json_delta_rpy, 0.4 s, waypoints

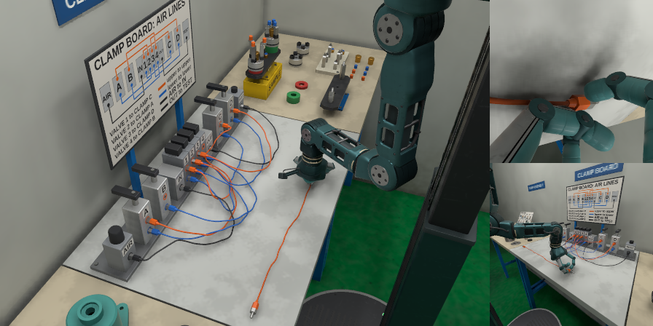R 268 -180 -1, 7 -57 -82, 11 -81 57, 33, tips 0 30 107, 20 11 136, -20 11 136. Base. Camera 29 923 973, 31 -71 -64, -92 -40 0

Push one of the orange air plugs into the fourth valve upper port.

{"arm": {"position": {"x": -0.4, "y": 0.8, "z": -1.7}, "rotation": {"roll": -0.2, "pitch": -0.7, "yaw": 0.1}, "grip": 0.19, "thumb": {"thumb_x": 0.0, "thumb_y": 0.0, "thumb_z": -0.1}, "index": {"index_x": -6.0, "index_y": -4.0, "index_z": 2.0}, "middle": {"middle_x": 6.0, "middle_y": -4.0, "middle_z": 2.0}}}
